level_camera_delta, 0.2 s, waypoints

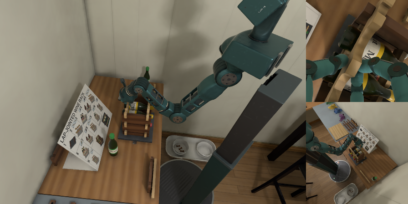R -60 804 783, 4 93 36, 100 -2 -6, 11, tips 0 -24 152, 8 4 147, -7 4 149. Base. Camera 1026, 7 71 70, 100 -10 0

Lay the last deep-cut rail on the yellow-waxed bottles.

R500501500500500500503t500499500i502501500m498501500 B500500500
